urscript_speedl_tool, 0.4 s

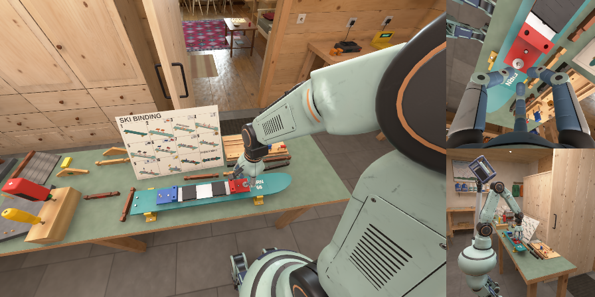R 97 559 295, 0 100 0, -18 0 98, 25, tips 0 -21 147, 18 10 146, -18 10 146. Base. Head -9 52. Camera 678, 0 78 62, 100 0 0

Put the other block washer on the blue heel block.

speedl(in_tool([-0.120, 0.174, -0.005, 0.00, 0.00, -0.58]), a=5)
rq_move(208)
set_thumb([0.000, 0.000, 0.000])
set_index([0.000, 0.000, 0.000])
set_middle([0.000, 0.000, 0.000])
set_base([0.000, 0.000, 0.000])
set_head([0.00, 0.00])
